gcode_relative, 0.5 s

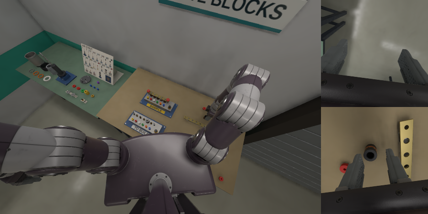R 310 -396 62, 0 0 -100, -83 57 0, 42. L 56 483 309, 0 -1 -100, -89 45 -1, 94. Base. Camera 4 -6 864, 46 -4 -89, -9 -100 0

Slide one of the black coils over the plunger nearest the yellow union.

T1 G91 G1 X10.2 Y-1.9 Z-34.3 A-0.1 B0.0 C-0.5 S41.8
T2 G91 G1 X0.4 Y-0.1 Z0.0
